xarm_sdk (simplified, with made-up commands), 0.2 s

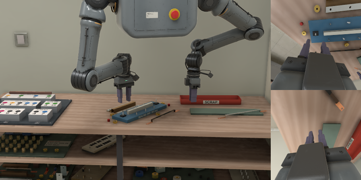R 230 -279 102, 0 0 -100, 99 -10 0, 20. L 272 84 116, 1 0 -100, 35 -94 0, 40. Base. Camera -1661 488 713, 94 -23 -27, -24 -97 -1
right.set_servo_cartesian([229.9, -278.7, 102.0, 179.9, -0.1, 84.0])
right.set_gripper_position(178)
left.set_servo_cartesian([271.8, 83.9, 115.9, -179.9, -0.4, 20.2])
left.set_gripper_position(360)
base.move(0.0, 0.0, 0.0)

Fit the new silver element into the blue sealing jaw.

right.set_servo_cartesian([217.3, -326.0, 108.0, 179.9, -0.1, 70.0])
left.set_servo_cartesian([271.9, 84.0, 115.9, -179.8, -0.4, 20.2])
base.move(0.2, -0.1, 0.0)
